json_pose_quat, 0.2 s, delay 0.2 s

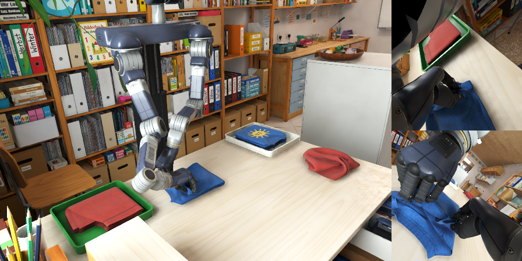R 452 -214 47, 1 46 -89, 1 89 46, 0, tips 16 36 124, 21 51 126, 4 50 127, -12 47 122, -28 49 110. L 317 -209 47, 1 21 -98, 2 98 21, 1, tips 15 -36 125, 21 -51 126, 4 -52 125, -12 -48 122, -27 -49 109. Base. Camera 1251 -853 717, -70 61 -38, 67 74 -5
{"right": {"position": [0.452, -0.214, 0.047], "rotation": [0.003, 0.007, 0.971, 0.239], "gripper": 0.000, "thumb": [0.016, 0.036, 0.124], "index": [0.021, 0.051, 0.126], "middle": [0.004, 0.050, 0.127], "ring": [-0.012, 0.047, 0.122], "little": [-0.028, 0.049, 0.110]}, "left": {"position": [0.317, -0.209, 0.047], "rotation": [0.002, 0.011, 0.994, 0.105], "gripper": 0.001, "thumb": [0.015, -0.036, 0.125], "index": [0.021, -0.051, 0.126], "middle": [0.004, -0.052, 0.125], "ring": [-0.012, -0.048, 0.122], "little": [-0.027, -0.049, 0.109]}, "base": [0.000, 0.000, 0.000]}

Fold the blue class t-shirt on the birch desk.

{"right": {"position": [0.452, -0.215, 0.046], "rotation": [0.003, 0.005, 0.971, 0.238], "thumb": [0.019, 0.068, 0.109], "index": [0.019, 0.031, 0.116], "middle": [0.005, 0.038, 0.120], "little": [-0.028, 0.050, 0.110]}, "left": {"position": [0.316, -0.211, 0.045], "rotation": [0.002, 0.011, 0.994, 0.104], "gripper": 0.000, "thumb": [0.019, -0.071, 0.108], "index": [0.019, -0.031, 0.117], "middle": [0.005, -0.044, 0.121]}}
